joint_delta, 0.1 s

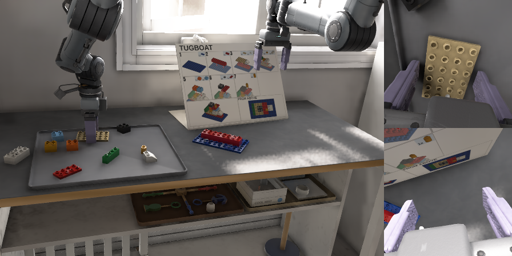R joints 9 0 0 91 0 -101 0, 486 -246 210, 0 0 -100, 0 -100 0, 94. L joints 12 22 -7 54 -44 -57 -57, 429 371 19, 0 0 -100, -99 14 0, 79. Torso joints 679. Base. Camera -666 417 486, 88 -30 -38, -30 -95 6

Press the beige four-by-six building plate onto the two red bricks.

L501500496495505504497500 B500500500
